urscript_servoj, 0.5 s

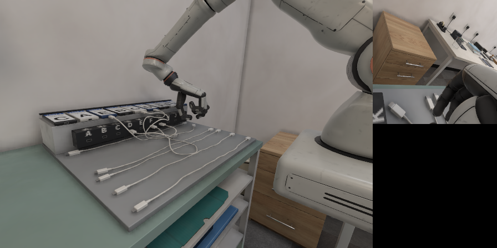R joints -5 46 82 -64 110 111, 587 -88 60, -12 -10 -99, -66 -73 16, 3, tips 25 49 154, 26 85 156, 8 61 105, -14 57 94, -30 55 85. Torso joints 507. Base. Camera 123 526 254, 62 -74 -27, -76 -65 5
servoj([-0.0796, 0.7994, 1.4230, -1.1189, 1.9121, 1.9357])
rq_move(249)
set_thumb([0.025, 0.049, 0.154])
set_index([0.026, 0.085, 0.156])
set_middle([0.008, 0.061, 0.105])
set_ring([-0.014, 0.057, 0.094])
set_little([-0.030, 0.055, 0.085])
set_torso([0.507])
set_base([0.000, 0.000, 0.0000])

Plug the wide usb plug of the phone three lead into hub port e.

servoj([-0.0542, 0.8555, 1.3678, -1.1302, 1.9167, 1.9531])
set_thumb([0.025, 0.048, 0.154])
set_index([0.025, 0.085, 0.156])
set_base([0.000, 0.000, -0.0001])
